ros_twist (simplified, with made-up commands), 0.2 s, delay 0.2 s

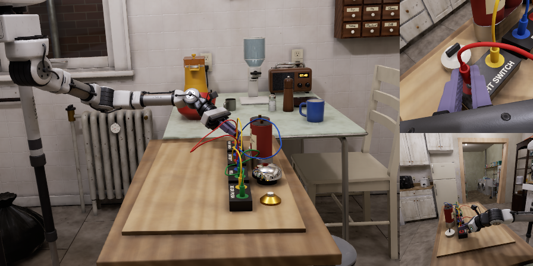R 879 205 78, 75 -46 -48, -52 -85 0, 13. Camera 1022 -1301 496, -17 95 -26, 99 16 -4

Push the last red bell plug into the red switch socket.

twist: {linear: {x: -0.001, y: 0.000, z: -0.054}, angular: {x: 0.00, y: 0.00, z: 0.00}}
gripper: {position: 0.000}
